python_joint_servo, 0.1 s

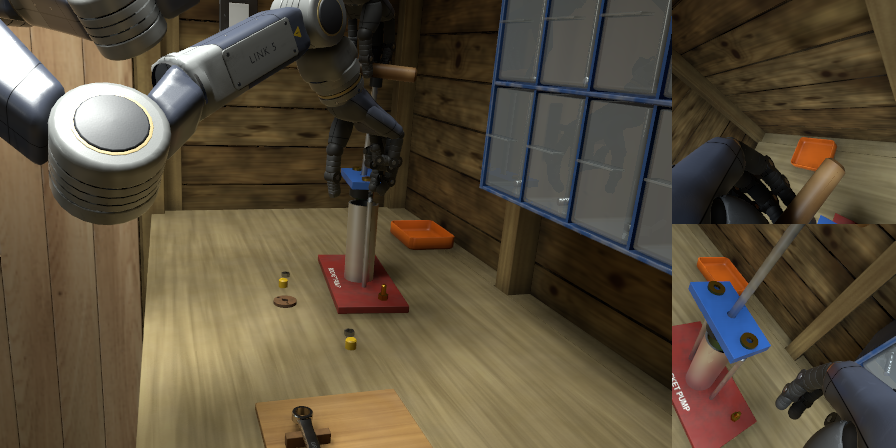R joints 16 61 -55 77 43 -78 15, 597 -25 203, -4 2 -100, 88 48 -2, 61, tips 15 9 124, 24 85 126, 6 84 126, -10 40 66, -22 39 59. L joints -44 87 53 57 -90 -87 41, 641 116 358, 6 0 -100, -62 -79 -4, 18, tips 15 -25 125, 21 -63 124, 3 -54 126, -13 -54 122, -28 -57 109. Torso joints 621. Base. Camera 429 -817 377, 17 95 -27, 99 -16 5
right.servo_j([0.275, 1.064, -0.952, 1.351, 0.749, -1.357, 0.266])
right.gripper.move(0.061)
right.move_thumb(0.015, 0.009, 0.124)
right.move_index(0.024, 0.085, 0.126)
right.move_middle(0.006, 0.084, 0.126)
right.move_ring(-0.010, 0.040, 0.066)
right.move_little(-0.022, 0.039, 0.059)
left.servo_j([-0.761, 1.514, 0.926, 0.993, -1.573, -1.525, 0.717])
left.gripper.move(0.018)
left.move_thumb(0.015, -0.025, 0.125)
left.move_index(0.021, -0.063, 0.124)
left.move_middle(0.003, -0.054, 0.126)
left.move_ring(-0.013, -0.054, 0.122)
left.move_little(-0.028, -0.057, 0.109)
torso.move(0.621)
base.move(0.000, 0.000, 0.000)

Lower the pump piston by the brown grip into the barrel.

right.move_middle(0.006, 0.085, 0.126)
right.move_little(-0.021, 0.039, 0.059)
left.servo_j([-0.761, 1.518, 0.924, 0.989, -1.575, -1.528, 0.718])
left.gripper.move(0.004)
left.move_thumb(0.015, -0.037, 0.122)
left.move_index(0.021, -0.062, 0.124)
left.move_middle(0.005, -0.043, 0.120)
